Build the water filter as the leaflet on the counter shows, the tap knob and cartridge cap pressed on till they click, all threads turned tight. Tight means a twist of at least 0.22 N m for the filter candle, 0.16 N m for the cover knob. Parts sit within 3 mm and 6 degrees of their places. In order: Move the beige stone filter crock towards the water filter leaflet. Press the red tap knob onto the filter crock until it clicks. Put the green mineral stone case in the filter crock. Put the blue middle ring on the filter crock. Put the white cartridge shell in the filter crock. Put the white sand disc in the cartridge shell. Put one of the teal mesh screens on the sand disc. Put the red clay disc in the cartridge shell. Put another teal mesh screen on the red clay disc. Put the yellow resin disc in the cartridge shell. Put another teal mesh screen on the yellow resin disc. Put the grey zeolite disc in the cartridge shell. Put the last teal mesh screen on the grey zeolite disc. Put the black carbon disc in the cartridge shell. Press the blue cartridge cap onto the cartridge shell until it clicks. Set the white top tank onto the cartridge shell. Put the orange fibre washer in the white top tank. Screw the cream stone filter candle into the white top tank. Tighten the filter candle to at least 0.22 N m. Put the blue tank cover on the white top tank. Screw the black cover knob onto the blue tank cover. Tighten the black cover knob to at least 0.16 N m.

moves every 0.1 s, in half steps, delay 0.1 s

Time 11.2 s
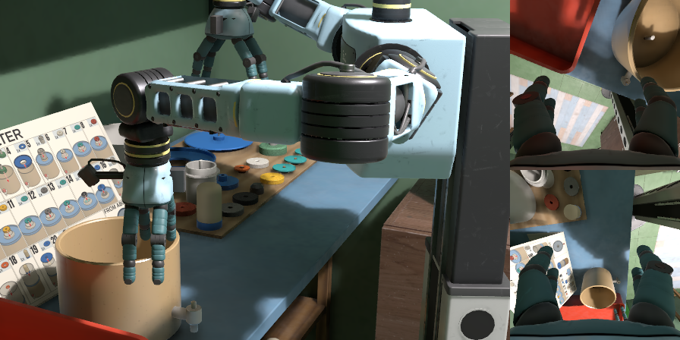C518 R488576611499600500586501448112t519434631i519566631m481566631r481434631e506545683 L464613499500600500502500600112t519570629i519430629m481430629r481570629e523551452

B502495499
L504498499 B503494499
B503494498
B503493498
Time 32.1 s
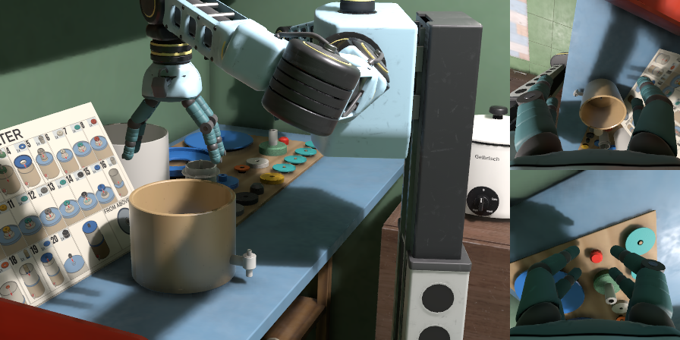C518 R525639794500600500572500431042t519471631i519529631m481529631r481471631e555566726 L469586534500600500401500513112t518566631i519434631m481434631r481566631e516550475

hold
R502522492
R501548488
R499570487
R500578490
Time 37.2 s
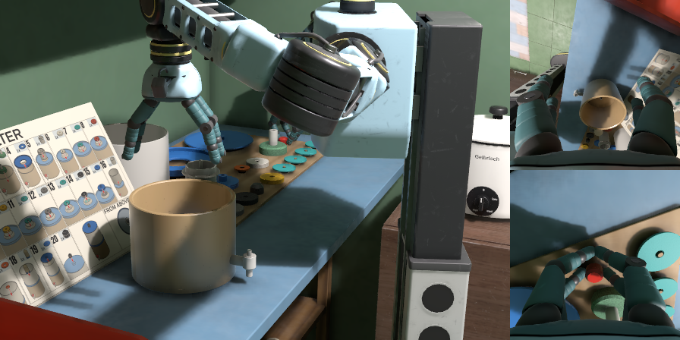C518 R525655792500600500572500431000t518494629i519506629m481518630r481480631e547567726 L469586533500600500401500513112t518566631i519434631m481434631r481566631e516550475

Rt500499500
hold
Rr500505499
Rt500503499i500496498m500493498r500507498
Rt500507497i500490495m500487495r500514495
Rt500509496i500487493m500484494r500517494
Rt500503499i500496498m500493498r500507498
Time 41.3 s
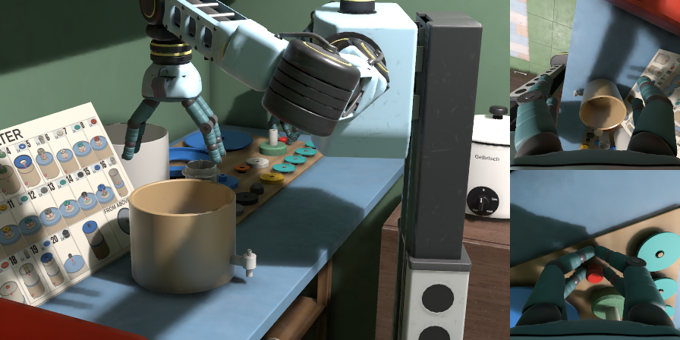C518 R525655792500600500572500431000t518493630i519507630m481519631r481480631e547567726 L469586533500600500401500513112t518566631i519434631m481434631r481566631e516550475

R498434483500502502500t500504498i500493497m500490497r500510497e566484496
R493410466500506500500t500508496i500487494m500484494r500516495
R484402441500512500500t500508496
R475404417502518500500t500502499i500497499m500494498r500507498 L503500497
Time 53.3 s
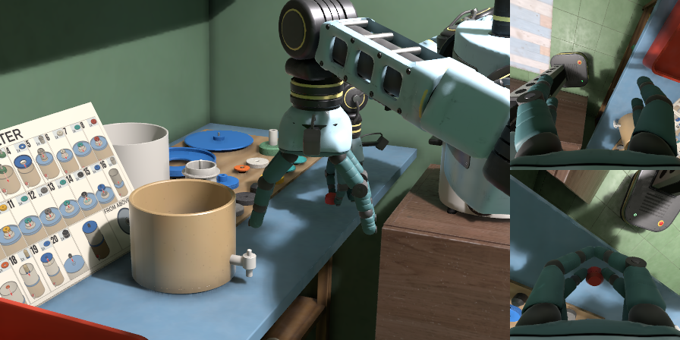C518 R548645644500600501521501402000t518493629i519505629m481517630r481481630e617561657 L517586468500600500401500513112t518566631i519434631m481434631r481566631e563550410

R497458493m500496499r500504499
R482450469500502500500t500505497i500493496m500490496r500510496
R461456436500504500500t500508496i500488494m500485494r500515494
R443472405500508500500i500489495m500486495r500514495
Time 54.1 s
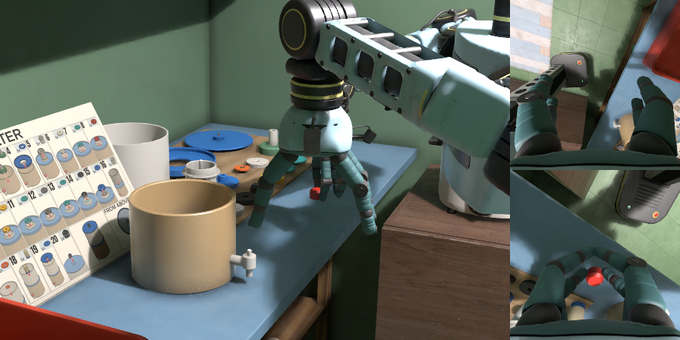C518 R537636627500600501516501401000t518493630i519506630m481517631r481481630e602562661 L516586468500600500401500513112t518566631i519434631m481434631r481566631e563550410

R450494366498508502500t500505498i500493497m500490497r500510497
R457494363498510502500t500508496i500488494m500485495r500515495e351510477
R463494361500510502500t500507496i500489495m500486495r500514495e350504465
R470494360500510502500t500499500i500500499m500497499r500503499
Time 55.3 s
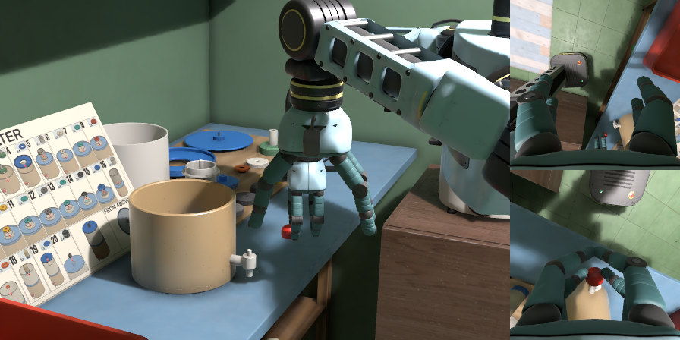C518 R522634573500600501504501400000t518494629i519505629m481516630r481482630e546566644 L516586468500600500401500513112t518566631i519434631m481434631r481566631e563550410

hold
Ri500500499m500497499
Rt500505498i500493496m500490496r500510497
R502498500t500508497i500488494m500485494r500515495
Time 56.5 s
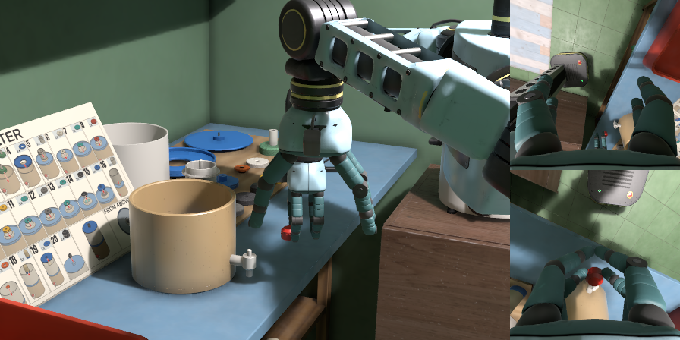C518 R522634572500600500504500400000t518493630i519507629m481517630r481481630e546567643 L517586468500600500401500513112t518566631i519434631m481434631r481566631e563550410

Rt500502499i500496498m500493498r500507498
Rt500499501i500501501m500499500r500502500
Rt500498501
Rt500499500m500498499r500502499
Rt500502499i500497499m500495498r500505498
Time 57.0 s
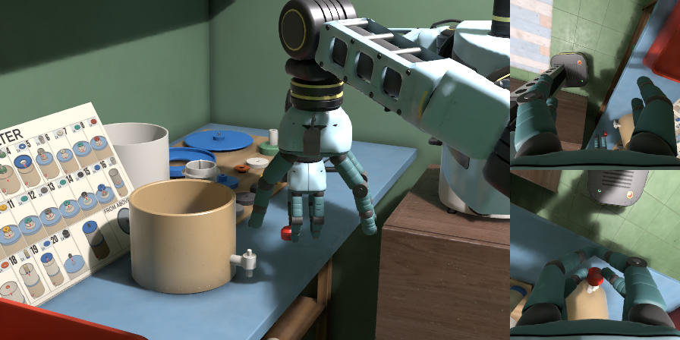C518 R522634572500600500504500400000t518492630i519507629m481517631r481481631e546567643 L517586468500600500401500513112t518566631i519434631m481434631r481566631e563550410

Rt500506497i500491495m500489496r500511496
Rt500508496i500488493m500486494r500514494
Rt500507497i500490495m500487495r500513495
Rt500500501i500500501m500498499r500502499
Rt500499501i500501501m500499500r500501500
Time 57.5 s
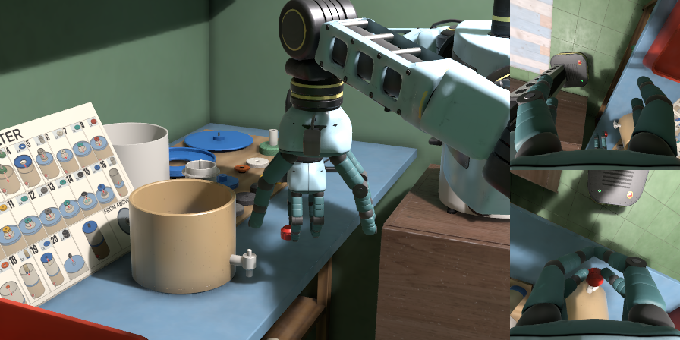C518 R522634572500600500504500400000t518493629i519505628m481516630r481483630e546567643 L517586468500600500401500513112t518566631i519434631m481434631r481566631e563550410

hold
hold
Rt500504498i500495497m500492498r500508498
Rt500508496i500489494m500486495r500514495
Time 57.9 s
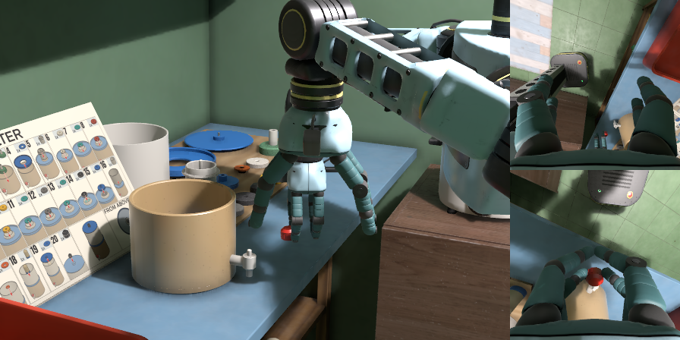C518 R522634572500600500504500400000t518492630i519507630m481517630r481481630e546567643 L517586468500600500401500513112t518566631i519434631m481434631r481566631e563550410

Rt500508496i500488494m500486495r500514495
Rt500502499i500497498m500495498r500506498
Rt500499501i500501501m500499500r500501500
hold
Rt500499500m500498499
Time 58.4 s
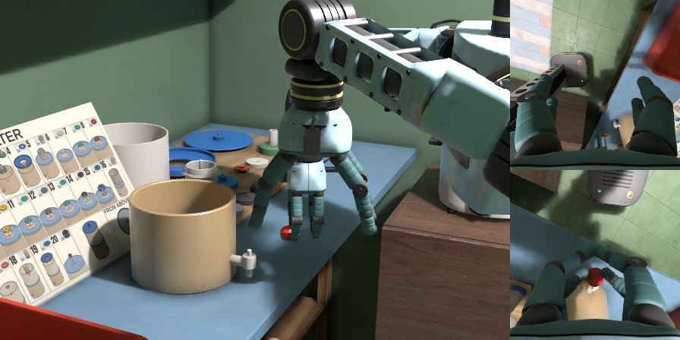C518 R522634572500600500504500400000t518493630i519506629m481517630r481482630e546567643 L517586468500600500401500513112t518566631i519434631m481434631r481566631e563550410

Rt500501499i500498499m500495498r500504499
Rt500505497i500492495m500489496r500510496
Rt500508496i500488493m500486494r500514494
Rt500506498i500491496m500489496r500511496
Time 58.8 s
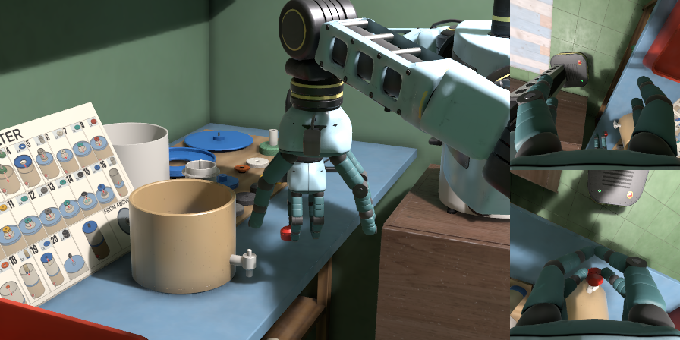C518 R522634572500600500504500400000t518493629i519506629m481516630r481482630e546567643 L517586468500600500401500513112t518566631i519434631m481434631r481566631e563550410

Rt500499501i500501501m500499500r500501500
Rr500501500
hold
Rt500499501i500503502m500501502r500499502
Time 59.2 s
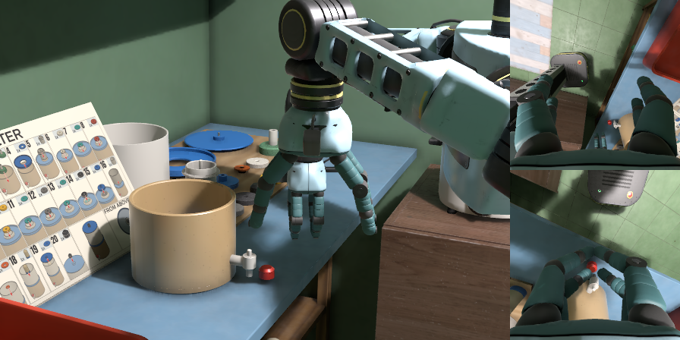C518 R522634572500600500504500400000t518492630i519506629m481512629r481486629e546567643 L517586468500600500401500513112t518566631i519434631m481434631r481566631e563550410

Rt500500501i500501502m500499502r500501502
Rt500501501i500500501m500498501r500502501
Rt500503500i500498500m500496500r500504500
Rt500503500i500497500m500495500r500505500
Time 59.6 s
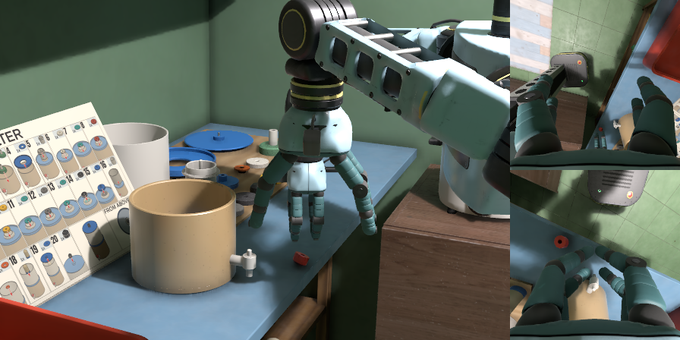C518 R522634572500600500504500400000t518492631i519508631m481513631r481485631e546567643 L517586468500600500401500513112t518566631i519434631m481434631r481566631e563550410

Rm500495500r500505500
Rt500499500m500496500r500504500
Rt500499500m500495500r500505500
Rt500500499i500497499r500505500
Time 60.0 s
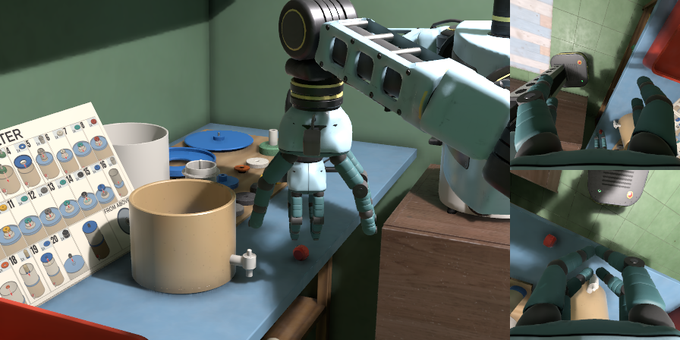C518 R522634572500600500504500400000t518493631i519507632m481508631r481490631e546567643 L517586468500600500401500513112t518566631i519434631m481434631r481566631e563550410

Rm500497500r500505500
Rt500505498i500494497m500496498r500504498
Rt500508497i500488495m500489495r500510495
R502500500500496500500t500510496i500485493m500486493r500513493
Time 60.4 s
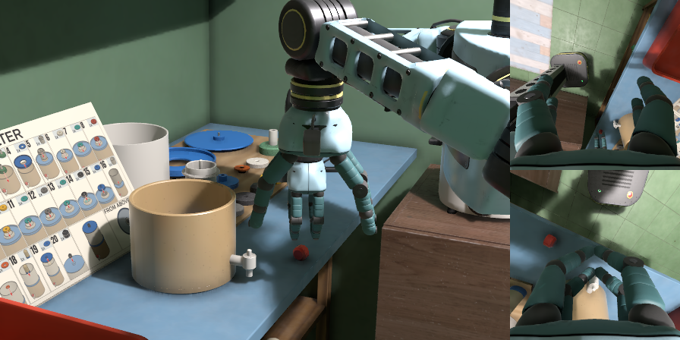C518 R522634572500600500504500400000t518493631i519506631m481506631r481493631e546567643 L517586468500600500401500513112t518566631i519434631m481434631r481566631e563550410

R502500500500460500500t500503498i500493496m500494496r500505496e498488502
R502500500500414500500t500489500i500510499m500510499r500490499
R502498500500378500500t500478500i500523500m500523500r500478500
R502498500500360500500t500479501i500524501m500524501r500478501
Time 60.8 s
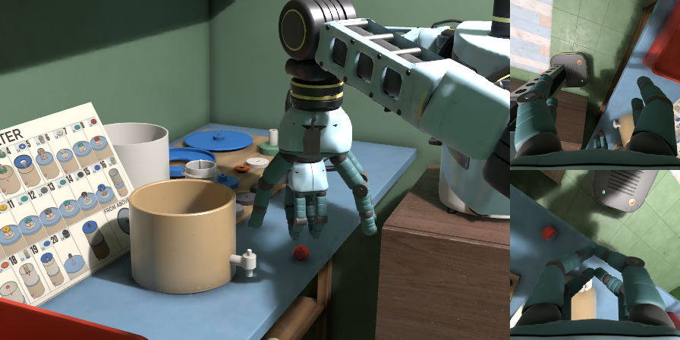C518 R522634572500600500529500404002t518489630i519508630m481508630r481490630e546566643 L517586468500600500401500513112t518566631i519434631m481434631r481566631e563550410

R502498500500354500500m500518501
R502500500500352500500i500508500m500508500e497488497
R502500502500352500500r500497500
R502500502498352500500
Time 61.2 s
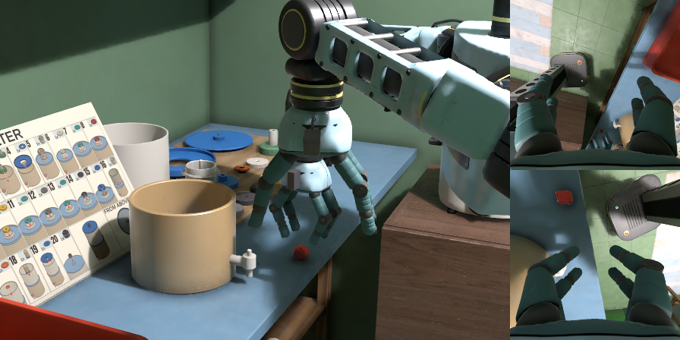C518 R522634572500600500589500455041t518471631i519528631m481529631r481471631e545564643 L517586468500600500401500513112t518566631i519434631m481434631r481566631e563550410

R504500501498352500500
R504500501500352500500e498486502
R502498500500352500500
R502498500500352500500
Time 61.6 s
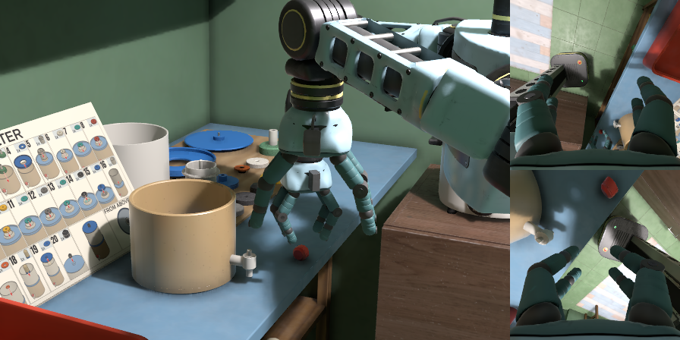C518 R522635572500600500594500534042t518471631i519529631m481529631r481471631e545563643 L517586468500600500401500513112t518566631i519434631m481434631r481566631e563550410

R502498500500354500500
R502500502500354500500
R502500502500352500500e497490495
R502500502498356500500
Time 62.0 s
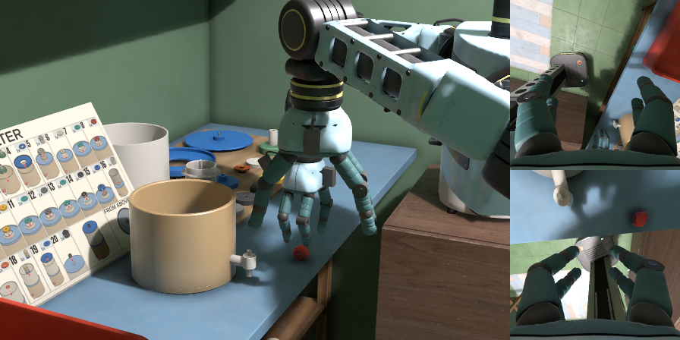C518 R522634572500600500539500592042t518471631i519529631m481529631r481471631e545561643 L516586468500600500401500513112t518566631i519434631m481434631r481566631e563550410

R502502509498384498500
R500506518499420496500
R500510529501444494500
R498512538502452492500
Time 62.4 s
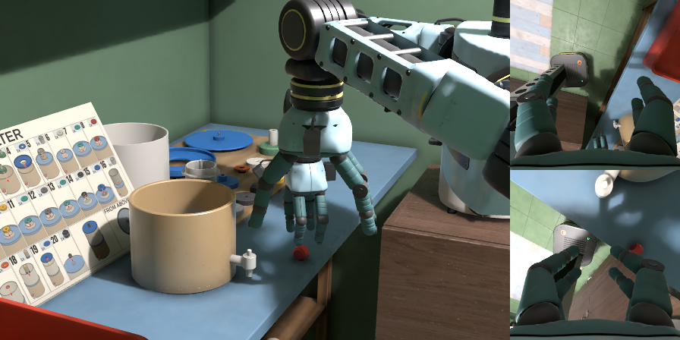C518 R522635574502600500479500598042t518471631i519529631m481529631r481471631e545560643 L517586468500600500401500513112t518566631i519434631m481434631r481566631e563550410

R499514543504452491500
R498516547504450491500
R498516547504450491500
R498516547506450491500
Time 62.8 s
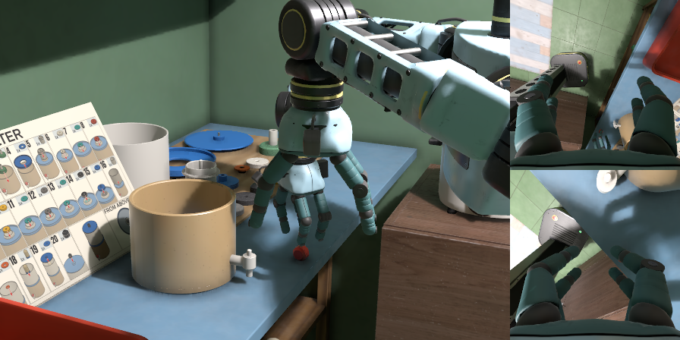C518 R521637580506600503453500588042t518471631i519529631m481529631r481471631e548561645 L517586468500600500401500513112t518566631i519434631m481434631r481566631e563550410

R498516547506450491500e507498506
R498516545508450492500e505494503
R498516545508452493500
R499516543508454493500
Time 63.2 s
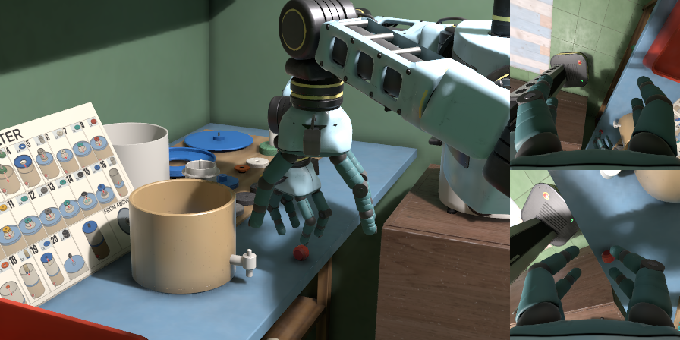C518 R521640588509599509431500572042t518471631i519529631m481529631r481471631e549561647 L517586468500600500401500513112t518566631i519434631m481434631r481566631e563550410

R500514537507460495500
R500510529505470497500
R500506516504480499500
R500502508
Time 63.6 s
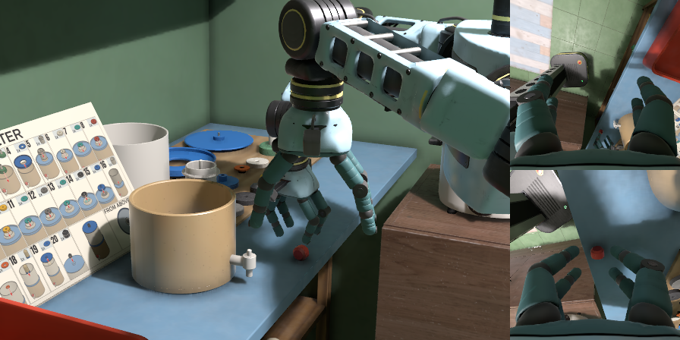C518 R520642593509599514417500556042t518471631i519529631m481529631r481471631e550560648 L517586468500600500401500513112t518566631i519434631m481434631r481566631e563550410

R501500504
hold
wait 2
R502522500500498500500
R500542502
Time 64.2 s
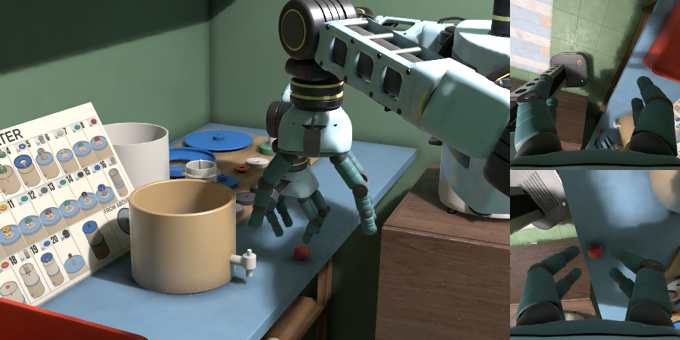C518 R520643594509598515415500553042t518471631i519529631m481529631r481471631e551560648 L517586468500600500401500513112t518566631i519434631m481434631r481566631e563550410

R500558502
R500560502
R500556500498500500500
R502546500
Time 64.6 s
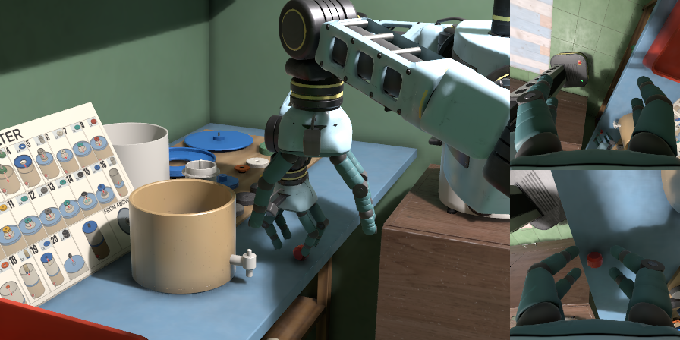C518 R520650594509598515415500553042t518471631i519529631m481529631r481471631e549564646 L516586468500600500401500513112t518566631i519434631m481434631r481566631e563550410

R502530500
hold
hold
Rt500505500i500495500m500495500r500505500
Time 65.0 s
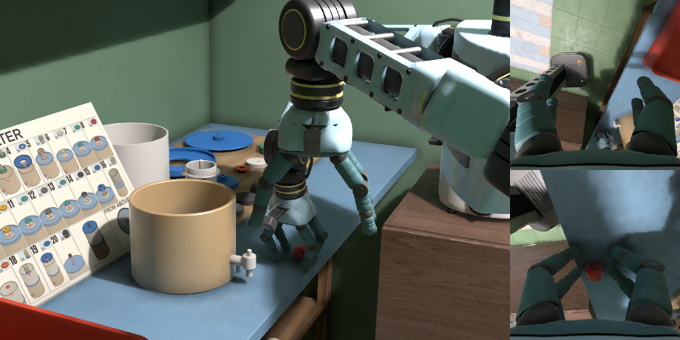C518 R520656594510598515415500553042t518471631i519529631m481529631r481471631e548566645 L517586468500600500401500513112t518566631i519434631m481434631r481566631e563550410

Rt500505500i500495500
hold
Rt500506500i500495500m500495500r500505500
Rt500506500i500495500m500495500r500505500
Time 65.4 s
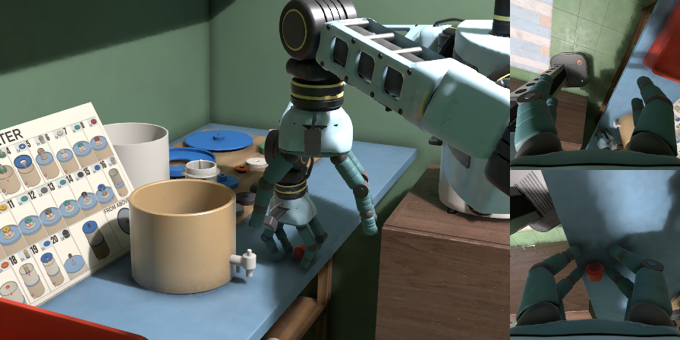C518 R520656594509599514415501553038t518473631i519527631m481525631r481475631e548566645 L517586468500600500401500513112t518566631i519434631m481434631r481566631e563550410

Rm500495500
Rt500506499i500495500m500495500r500505500
Rt500506499i500495500m500495500r500505500
Rt500506500i500495500m500501500r500499500
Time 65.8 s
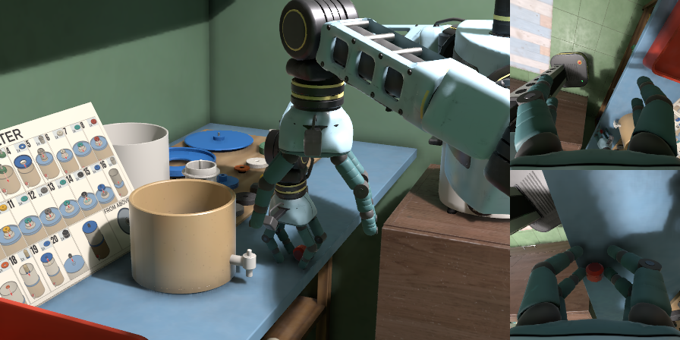C518 R520656594509599514415501552032t518477632i519525631m481520631r481479631e548566645 L517586468500600500401500513112t518566631i519434631m481434631r481566631e563550410

Rt500505500i500495500m500501500
Rt500504500r500500499
Rt500505500i500495500r500501500
Rt500505500i500495500
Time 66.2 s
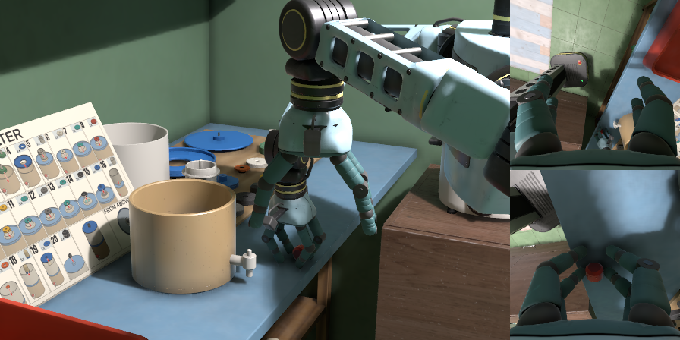C518 R519656594509599514415500553024t518483631i519523631m481521631r481478631e548566645 L517586468500600500401500513112t518566631i519434631m481434631r481566631e563550410

Rt500505500i500499500
Rt500505500
Rt500505500
Rt500505500
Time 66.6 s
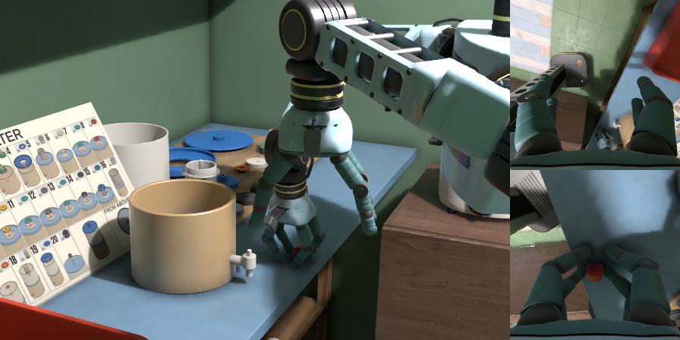C518 R519656594509599514415500553019t518488631i519522631m481521631r481479631e548566645 L517586468500600500401500513112t518566631i519434631m481434631r481566631e563550410

Rt500506500i500499500
Rt500506500
Rt500502499i500496499m500496499r500504499
Rt501504497i500491497m500490497r500509497
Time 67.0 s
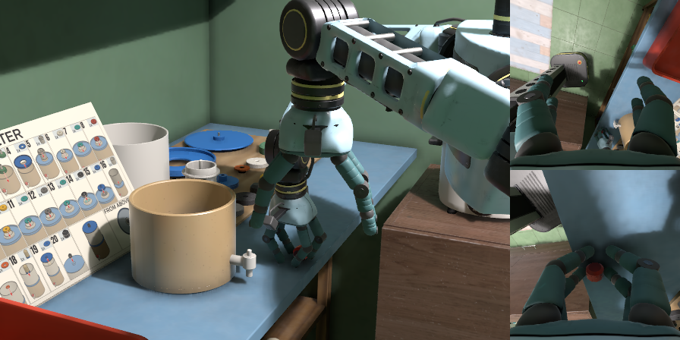C518 R520656594509599514415501552015t518492632i519523631m481521631r481479631e548566645 L517586468500600500401500513112t518566631i519434631m481434631r481566631e563550410

Rt501507495i500485495m500485495r500515495
Rt500507496i500485495m500485494r500516494
Rm500486495r500515495
Ri500495498
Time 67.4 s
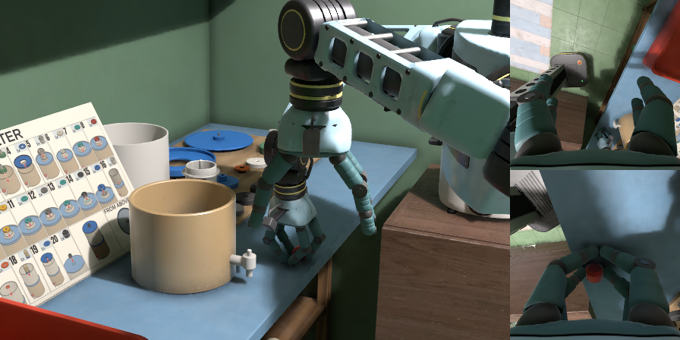C518 R520656594510598514415501553000t519498628i519512628m481519631r481480631e548566645 L516586468500600500401500513112t518566631i519434631m481434631r481566631e563550410

Ri500496499
hold
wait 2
Rt500496502i500506502m500497499r500505499e504514501
R502502500e519542508
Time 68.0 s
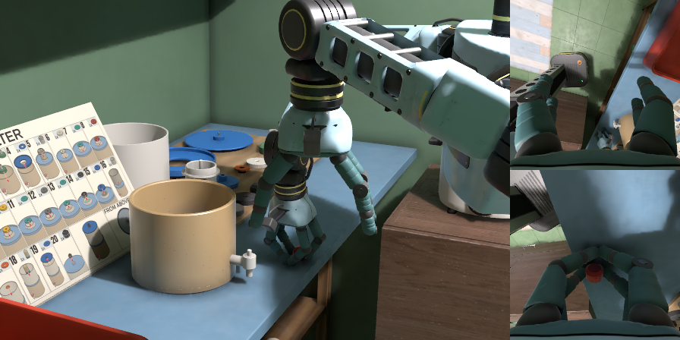C518 R520656594510598515415501553000t518498628i519511628m481518630r481480631e548566645 L517586468500600500401500513112t518566631i519434631m481434631r481566631e563550410

Re532564513
Rt500502499i500498499m500490497r500511496e540576513
Rt500506498i500492497m500485495r500515495e543582508
Re545584502
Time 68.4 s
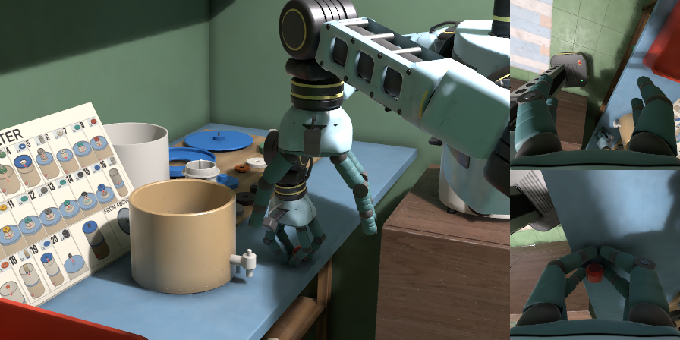C518 R520656594510598515415501552002t518496629i519514629m481519630r481481631e551574647 L517586468500600500401500513112t518566631i519434631m481434631r481566631e563550410

Ri500494498e546584496
Re545582490
R504502501e547582484
Re548584478
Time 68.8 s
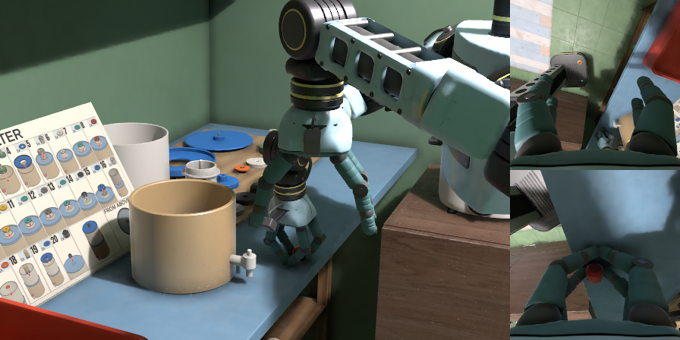C518 R520656594510598515415501552000t518499628i519511628m481519630r481481631e558587647 L517586468500600500401500513112t518566631i519434631m481434631r481566631e563550410

Re550586470
Re550588460
Rt500496502i500506502m500496499r500504499e552588450
R502500502e549584443
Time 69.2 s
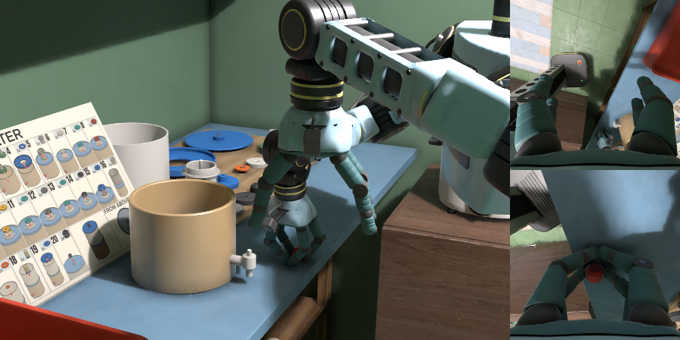C518 R520656594510598514415501552000t518499628i519511628m481519630r481481631e566600642 L517586468500600500401500513112t518566631i519434631m481434631r481566631e563550410

R490486510500500502500t500496501
R478472518497500503500t500500499i500499499m500491497r500510497e503512488
R472468523488502510500t500505497i500491497m500486495r500515495e501478523
R476476523476504515500m500485495e520466541
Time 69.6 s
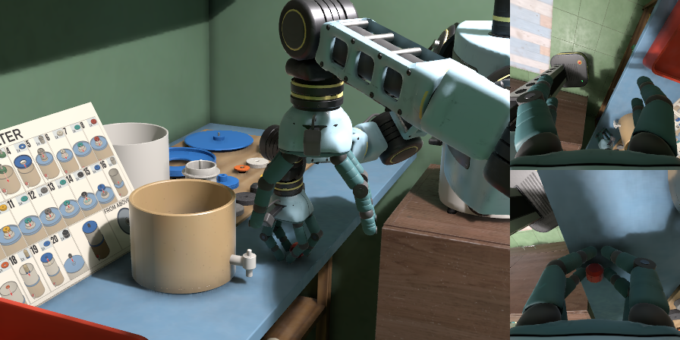C518 R517654595509599513415501552004t518496629i519515629m481519630r481480631e571610636 L517586468500600500401500513112t518566631i519434631m481434631r481566631e563550410

R483486523467504521500r500515495
R489492522461506526500
R489494520459506528500
R489494520459506530500
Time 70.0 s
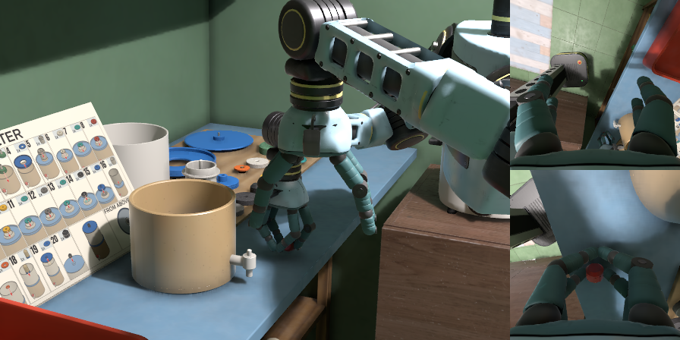C518 R514652598498600496416501555000t518498628i519511628m481518630r481481631e576604643 L517586468500600500401500513112t518566631i519434631m481434631r481566631e563550410

R490496518459506530500t500497501i500504501m500494498r500507498
R490496518459506530500t500496502i500506502m500496499r500504499
R490498518461506530500e570462526
R491496521461506530500t500501500i500499500m500491498r500509497e567466519
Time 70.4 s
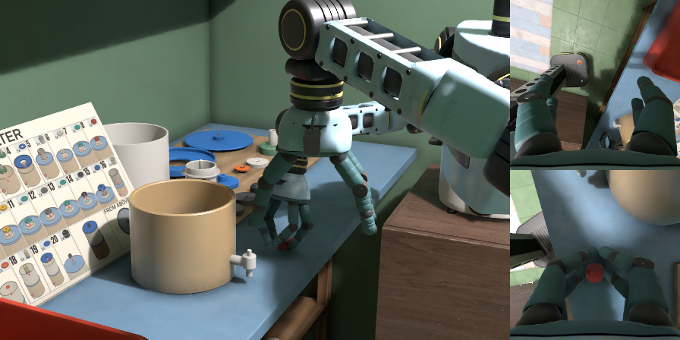C518 R512651601482595473418501557003t518495629i519514629m481519630r481480631e588598650 L517586468500600500401500513112t518566631i519434631m481434631r481566631e563550410

R491498521461506530500t500506498i500492497m500486496r500515495
R489498520461506530500t500506497m500485495
R490498518461506530500m500486495r500515495
R490500518461506530500t500500499i500499499m500489496r500512496
